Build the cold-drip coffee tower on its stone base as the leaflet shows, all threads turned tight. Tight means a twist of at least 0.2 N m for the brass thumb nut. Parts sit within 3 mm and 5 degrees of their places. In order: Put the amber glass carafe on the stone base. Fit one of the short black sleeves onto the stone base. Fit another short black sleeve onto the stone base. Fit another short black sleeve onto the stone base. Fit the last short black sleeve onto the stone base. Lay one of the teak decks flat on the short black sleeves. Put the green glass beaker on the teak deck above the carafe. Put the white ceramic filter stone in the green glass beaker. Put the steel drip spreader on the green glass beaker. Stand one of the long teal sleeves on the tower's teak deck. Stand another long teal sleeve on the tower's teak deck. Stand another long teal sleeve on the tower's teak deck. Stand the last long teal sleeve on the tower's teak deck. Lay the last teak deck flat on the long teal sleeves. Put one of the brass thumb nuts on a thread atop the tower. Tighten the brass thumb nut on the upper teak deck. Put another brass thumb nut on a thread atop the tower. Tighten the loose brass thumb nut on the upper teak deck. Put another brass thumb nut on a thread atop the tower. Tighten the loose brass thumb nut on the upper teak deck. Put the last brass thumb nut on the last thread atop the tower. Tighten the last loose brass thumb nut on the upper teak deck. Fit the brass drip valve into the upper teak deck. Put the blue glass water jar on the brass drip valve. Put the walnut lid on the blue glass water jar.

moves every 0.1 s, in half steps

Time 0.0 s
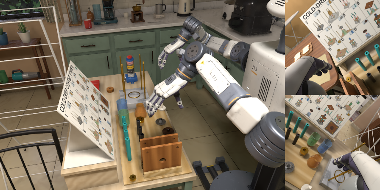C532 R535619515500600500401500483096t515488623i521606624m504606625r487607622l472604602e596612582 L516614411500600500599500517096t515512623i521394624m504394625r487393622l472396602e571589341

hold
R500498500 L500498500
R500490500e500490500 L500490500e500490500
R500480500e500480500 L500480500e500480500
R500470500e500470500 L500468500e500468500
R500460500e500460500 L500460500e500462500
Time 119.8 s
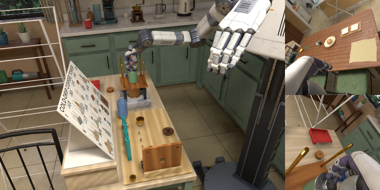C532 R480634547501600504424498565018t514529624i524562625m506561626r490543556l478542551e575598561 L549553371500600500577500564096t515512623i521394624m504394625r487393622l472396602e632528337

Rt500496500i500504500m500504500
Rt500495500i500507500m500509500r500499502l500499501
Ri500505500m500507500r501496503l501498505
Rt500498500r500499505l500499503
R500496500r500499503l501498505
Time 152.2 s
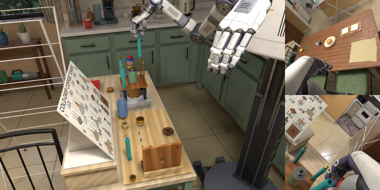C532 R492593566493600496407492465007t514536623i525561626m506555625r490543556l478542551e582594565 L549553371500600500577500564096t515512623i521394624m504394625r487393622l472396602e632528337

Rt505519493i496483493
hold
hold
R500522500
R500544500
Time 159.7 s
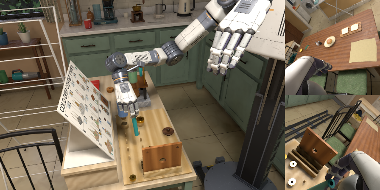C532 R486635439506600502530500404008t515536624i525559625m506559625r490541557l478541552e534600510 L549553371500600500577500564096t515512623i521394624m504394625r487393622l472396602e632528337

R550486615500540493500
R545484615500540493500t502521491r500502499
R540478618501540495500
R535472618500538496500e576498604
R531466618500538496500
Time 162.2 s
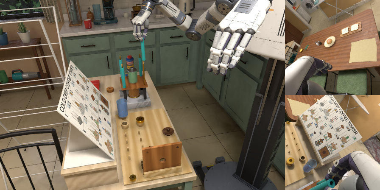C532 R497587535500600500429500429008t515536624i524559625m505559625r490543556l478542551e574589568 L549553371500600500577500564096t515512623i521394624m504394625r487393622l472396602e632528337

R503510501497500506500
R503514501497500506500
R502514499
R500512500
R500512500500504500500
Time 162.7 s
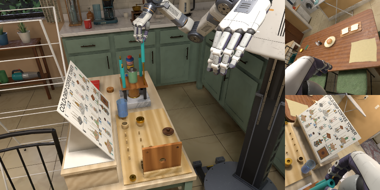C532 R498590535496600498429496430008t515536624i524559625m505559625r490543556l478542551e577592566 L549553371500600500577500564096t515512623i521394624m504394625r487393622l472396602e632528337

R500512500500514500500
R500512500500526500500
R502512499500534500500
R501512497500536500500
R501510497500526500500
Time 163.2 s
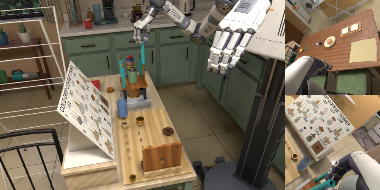C532 R498592535496600499418496443008t515536624i524559625m505559625r490543556l478542551e581595565 L549553371500600500577500564096t515512623i521394624m504394625r487393622l472396602e632528337

hold
hold
hold
R501522502
R500544500
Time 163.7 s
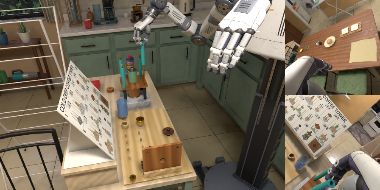C532 R498594535495600499413496450008t515536624i524559625m505559625r490543556l478542551e583596564 L549553371500600500577500564096t515512623i521394624m504394625r487393622l472396602e632528337

R500566500
R500576500
R501584502
R500584500i497487495
R500582500
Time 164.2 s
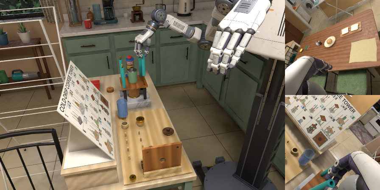C532 R498613535496600499413496450009t515536624i524559625m505559625r490543556l478542551e591602559 L549553371500600500577500564096t515512623i521394624m504394625r487393622l472396602e632528337

R500576500
R500560500
R500540500t501515495i498490497m500493497
R500520500t500505499i499497499m500498499
R500510500t500499500i500501500m500501500
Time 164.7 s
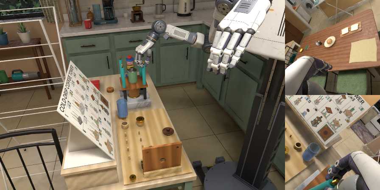C532 R498626535496600499413496450010t515535624i523560625m505559625r490543556l478542551e596606555 L549553371500600500577500564096t515512623i521394624m504394625r487393622l472396602e632528337

Rt500497500i500503500m500503500
Rt500496500i500505500m500505500
hold
Rt500497500i500502500r500499501l500500501
Rr500498504l501498503
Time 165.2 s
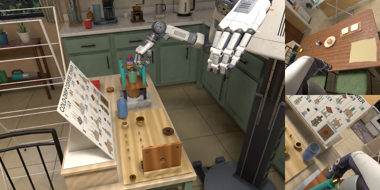C532 R498626535496600499413496450020t514530624i523565625m505565625r490543556l478542551e596606555 L549553371500600500577500564096t515512623i521394624m504394625r487393622l472396602e632528337

R500484500500502500500m501501500l501497504
R499458498499506498500t501499500r500498506l500499504
R494432485496512498500t501488500i500511500m501512500r500500504l500499503
R484416463494518497500t500476500i500523500m500522500r500500504
R474418439491524496500t500474500i500526500m500525500r500500502l501500502
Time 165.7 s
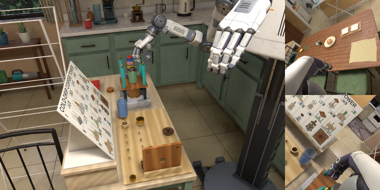C532 R496615532497600497410496457043t515519625i523576626m507576625r490541563l478539557e591604557 L549553371500600500577500564096t515512623i521394624m504394625r487393622l472396602e632528337

R468436417490524494500t500482500m500517500r500500502
R464460401487524494500r500500502l500500502
R463482392483522494500l500500502
R469500389480520493500r500499501
R474516390478520494500
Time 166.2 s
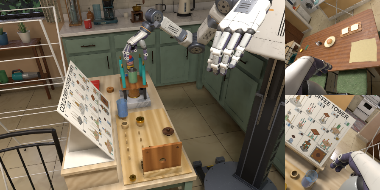C532 R488606508500599486403497475078t515500624i523593626m506593625r490541566l479539559e573605553 L549553371500600500577500564096t515512623i521394624m504394625r487393622l472396602e632528337

R478530393476518495500
R483542394475516496500
R489550396472514495500
R492556401470512496500
R496564405467512496500
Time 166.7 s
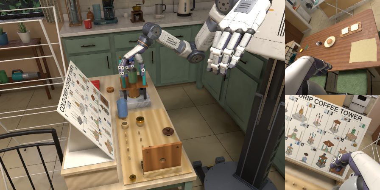C532 R484616482502594465401497489078t515500625i523593626m506593625r490540566l479539559e570613538 L549553371500600500577500564096t515512623i521394624m504394625r487393622l472396602e632528337

R501570409467510496500
R505576412466508497500
R509578414464506498500
R512582417462506499500
R516582419462504499500e551518459
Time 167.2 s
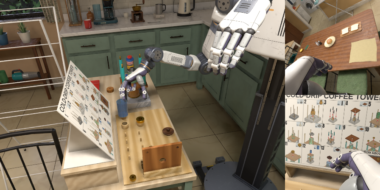C532 R486633460501579439400499496078t515500625i523593626m506593625r490540566l479539559e582622522 L549553371500600500577500564096t515512623i521394624m504394625r487393622l472396602e632528337

R519586420461502500500e536508486
R521586424460500498500e515498514
R523588424459496496500e502496515
R525586423460494498500e488496507
R524578429462494499500e477498500
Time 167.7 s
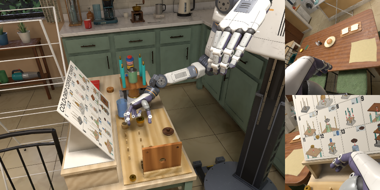C532 R491653439504554416400499494078t515500625i523593626m506593625r490540566l479539559e585623521 L549552371500600500577500564096t515512623i521394624m504394625r487393622l472396602e632528337

R522568434466496497500e477502483
R519562441470494496500e490510446
R520558431470492496500
R526554416466488497500
R524540413467488496500
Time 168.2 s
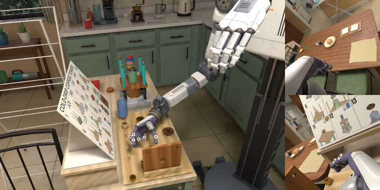C532 R496667424510532406401500489078t515500625i523593626m506593625r490540566l479539559e583625504 L549552371500600500577500564096t515512623i521394624m504394625r487393622l472396602e632528337

R518524423473490497500
R510512453486494499500
R505504481493496500500
hold
hold
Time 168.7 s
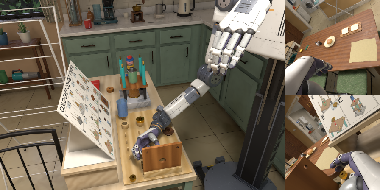C532 R500670410517516403402500483078t515500625i523593626m506593625r490540566l479539559e579624491 L549553371500600500577500564096t515512623i521394624m504394625r487393622l472396602e632528337

hold
R502502483503500501500
R506502466t500504500i500496500m500495500
R508500454
R508500458t500504500i500496500m500495500
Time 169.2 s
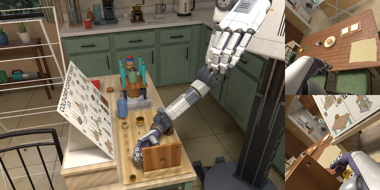C532 R501671405517517403402500483072t515503625i523590626m506589625r490540566l479539559e578624488 L549553371500600500577500564096t515512623i521394624m504394625r487393622l472396602e632528337

R505500472t500504500i500496500m500495500
Rt500504500i500496500m500495500
Rt500504500i500496500m500495500
Rt500504500i500496500m500495500
Rt500499500i500496500m500500499
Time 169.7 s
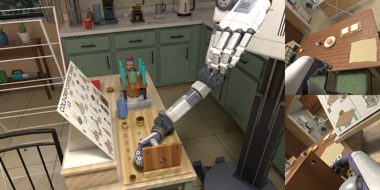C532 R501671402517517403402500483062t515507624i523584626m506583626r490540566l479539559e578623486 L549553371500600500577500564096t515512623i521394624m504394625r487393622l472396602e632528337

Rt500499500i500496500m500501500
Rt500505500i500499500m500497500
Rt500515499i500496499m500492499r500501498l500500498
Rt501524498i500491499m500489498r500500497
R500488500t501525497i499490499m500489497l501500497
R500464500t501525497i499488499m499487497r500500497
R500440500t502525497m499486497r500500497l501501498
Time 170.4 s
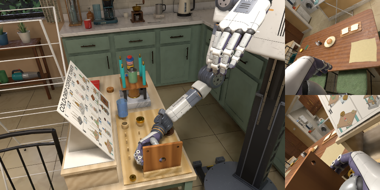C532 R501668402517517403402500483058t513509624i523582625m507583625r491540563l479539556e580624487 L549553371500600500577500564096t515512623i521394624m504394625r487393622l472396602e632528337

R500426500t504525497l500500498
R495416507503500501500t505525497r500500497l500500498e498506573
R488406519507496500500e467498604
R479402535513492502500r499501497l500501498
R471404554518490503500
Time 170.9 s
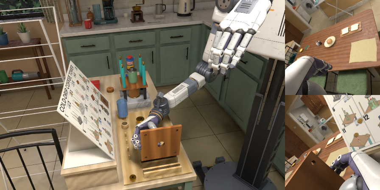C532 R499648405519522404402500480058t515509624i523582625m506582625r490540559l479540554e576624507 L549553371500600500577500564096t515512623i521394624m504394625r487393622l472396602e632528337

R462408570523490503500
R458414579524492505500r500501499l500501498e430452600
R456420585526492506500
R457426587528494505500
R457430589529494506500r500501499
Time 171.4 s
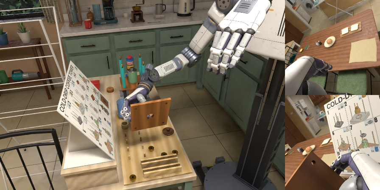C532 R490629424524543413404500474058t515509624i523582625m506582625r490542557l478542551e560612532 L549553371500600500577500564096t515512623i521394624m504394625r487393622l472396602e632528337

R457434594530494508500
R458440600533494509500
R461442601533496509500
R464446602533498509500
R466452602534498511500
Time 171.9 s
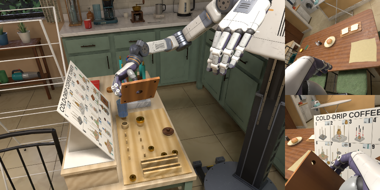C532 R481616446523564427404500470058t515509624i523582625m506582625r490542556l478542551e550595549 L549553371500600500577500564096t515512623i521394624m504394625r487393622l472396602e632528337

R466454605535498512500
R467458607536498511500
R469464607535500510500
R474470607535500510500
R476474611535502510500
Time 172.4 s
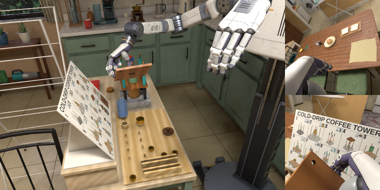C532 R472607476515586451405500470058t515509625i523582625m506582625r490542556l478542551e548577562 L549553371500600500577500564096t515512623i521394624m504394625r487393622l472396602e632528337

R478476614536502511500
R481484612535504510500
R484490613535504510500
R486496616535504510500
R491502616535506510500
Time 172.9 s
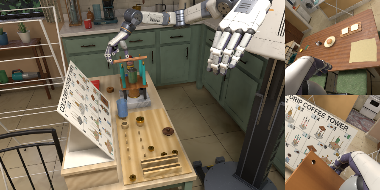C532 R467603504506597478404500472058t516509625i523582625m506582625r490542556l478542551e554573568 L549553371500600500577500564096t515512623i521394624m504394625r487393622l472396602e632528337

R494510619534508508500
R499518616532508507500
R503526614532508507500
R506534612532508507500e544508516
R510540598529510506500
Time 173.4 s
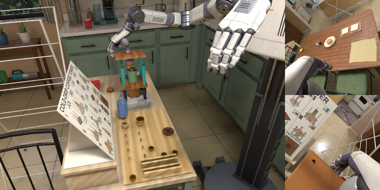C532 R466608533499600505402500478058t517509625i523582625m506582625r490542556l478542551e564576572 L549553371500600500577500564096t515512623i521394624m504394625r487393622l472396602e632528337

R512546576523508503500t500526496m500488498r500501499
R509538548515506503500
hold
hold
R499498498502500499500
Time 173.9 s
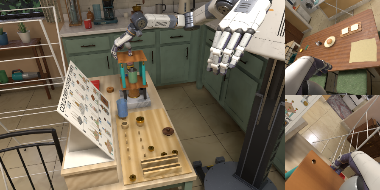C532 R468615545497599516402500483058t516509624i523582625m506582625r490543556l478542551e569578573 L549553371500600500577500564096t515512623i521394624m504394625r487393622l472396602e632528337

hold
R500500500
R502504499502500499500
R502508499
R502510499503498498500t499525496i499488499
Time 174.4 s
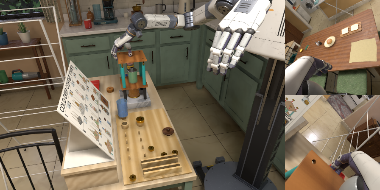C532 R468616545497598518402500483058t516509624i523582625m506582625r490543556l478542551e569577573 L549553371500600500577500564096t515512623i521394624m504394625r487393622l472396602e632528337

R502512499
R502512499
R502512499
R500510500
R500510500
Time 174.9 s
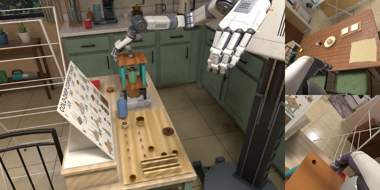C532 R468619545498598519402501482058t515509624i523582625m506582625r490543556l478542551e569578573 L549553371500600500577500564096t515512623i521394624m504394625r487393622l472396602e632528337

R500510500
R500512500
R500512500
R500512500
R500510500
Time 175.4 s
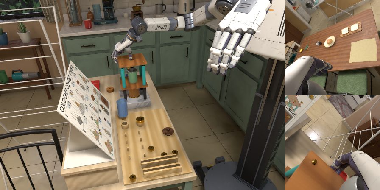C532 R468622545498598519402501482058t515509624i523582625m506582626r490543556l478542551e569579572 L549553371500600500577500564096t515512623i521394624m504394625r487393622l472396602e632528337

R500512500t502525497m500487497
R500512500
R500510500
hold
R500500500500500500500
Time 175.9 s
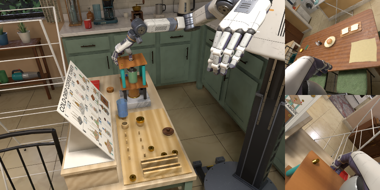C532 R468623545499598519402502482058t514509624i523582625m507583626r490543556l478542551e569579572 L549553371500600500577500564096t515512623i521394624m504394625r487393622l472396602e632528337

R500498500
hold
hold
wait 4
R497502499
R499502498
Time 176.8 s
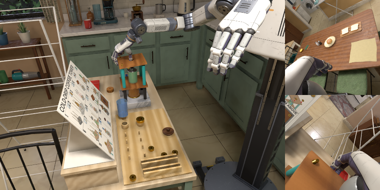C532 R468623545499598519402503482058t514509624i523582625m507582626r490543556l478542551e568579572 L549553371500600500577500564096t515512623i521394624m504394625r487393622l472396602e632528337

hold
R502500499499498503500t504525497
R502500499
R503500501
R503502501
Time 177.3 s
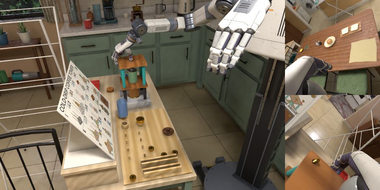C532 R468624545498598519402501481058t516509624i523582625m507582625r490543556l478542551e569579572 L549553371500600500577500564096t515512623i521394624m504394625r487393622l472396602e632528337

R502502503
R499502503
R499504503
R498504501t501525497
R497502499
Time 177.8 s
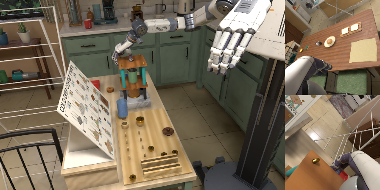C532 R468624545497598519402501481058t517509624i523582625m507582625r490543556l478542551e569579572 L549553371500600500577500564096t515512623i521394624m504394625r487393622l472396602e632528337

hold
R498502497
R501502497
hold
R503502501
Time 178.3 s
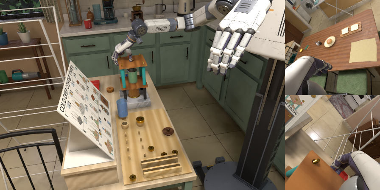C532 R468624545497598519402501481058t516509624i523582625m507582625r490543556l478542551e569579572 L549553371500600500577500564096t515512623i521394624m504394625r487393622l472396602e632528337

Rt500526496
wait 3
R498504501
R498506501
R500508500
R501510502
hold
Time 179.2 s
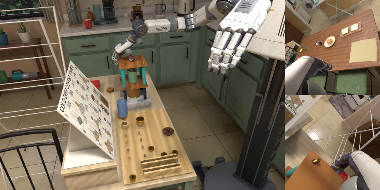C532 R468624545497598519402501481058t515509624i523582625m506582625r490543556l478542551e569580572 L549553371500600500577500564096t515512623i521394624m504394625r487393622l472396602e632528337

hold
Rt501524497i500489499m500488498
Rt500511499i500495500m500494499
R499504503t500499500i500501500m500500501
Rt500498500i500503500m500502500
Rt500496500i500504500m500504500
R500500500t500492500i500509500m500510500r500498502l500499502
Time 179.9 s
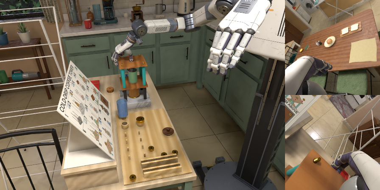C532 R468625545498598519402502481066t515505624i523586625m506585625r490543556l478542551e569580572 L549553371500600500577500564096t515512623i521394624m504394625r487393622l472396602e632528337

Rt500494500r500499504l500499503
Rt500497500m500505500r500497505l501497504
Rr500499506l501499505
R499496498
R499474498r500500504l500500503
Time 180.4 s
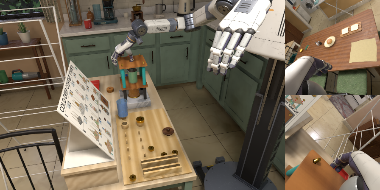C532 R468624545498598519402502481077t515501624i523592625m506592625r490540563l479539557e569580572 L549553371500600500577500564096t515512623i521394624m504394625r487393622l472396602e632528337

R501452495500496500500
R510440481500492500500t500501500r500500502l500500502
R517446458500486500500t500507500i500494500m500494500
R525464428500480500500t500513500i500488500m500488500
R533488405500474500500t500513500i500488500m500488500e494492501
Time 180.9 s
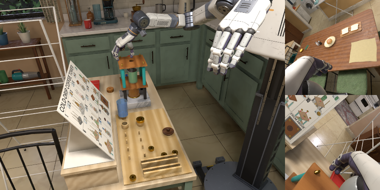C532 R472613535496598519404501471059t515510624i523584625m506584625r490540566l478539559e568577573 L549553371500600500577500564096t515512623i521394624m504394625r487393622l472396602e632528337

R538512393497472499500t500512500i500488500m500488500e493494500
R539526392497470499500t500501500i500499500m500499500
R538536393496468498500t500508499i500496500m500496499r500500499l501500499
R534540395496466498500t500503500i500496500m500496500r500500501l501500500
R533544396496466498500
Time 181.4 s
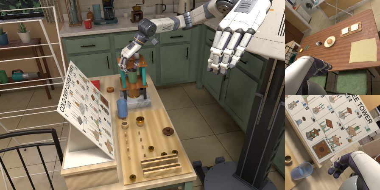C532 R480619511493598516414502449042t515519624i523576625m506576625r490540565l479539559e565576572 L549553371500600500577500564096t515512623i521394624m504394625r487393622l472396602e632528337

R533548396495464499500t500502500i500498500m500499500r500500501
R533550396495464499500t501512498i500494499m500495498r500500498l500500498e457488485
R532552399495462499500t500503500i500498500m500498500r500500499l500499500e450488480
R530554400496462498500t501508499i500495499m500494499r500500498l500500499e446494474
R529558402495462496500t499494501i500503500m500502501r500500501l500500501e451512463
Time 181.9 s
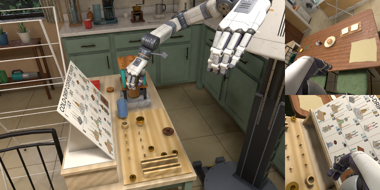C532 R488631486490599510434501425030t515526624i523570625m506571625r490540565l479539559e554575568 L549553371500600500577500564096t515512623i521394624m504394625r487393622l472396602e632528337

R528560403495464496500e458532455
R528562403495464496500e469552446
R528564403494464494500e476566438
R526566404494462494500e482568432
R525570407496464493500
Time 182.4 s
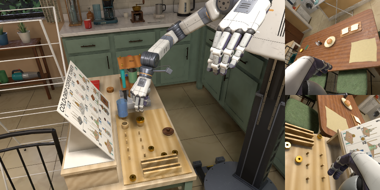C532 R495648460493600504463501407037t515521624i523573625m506573625r490540566l479539559e546587554 L549553371500600500577500564096t515512623i521394624m504394625r487393622l472396602e632528337

R526572409497464495500
R525576414497466495500
R522582418497468495500
R519590425497470495500
R518592434499472494500
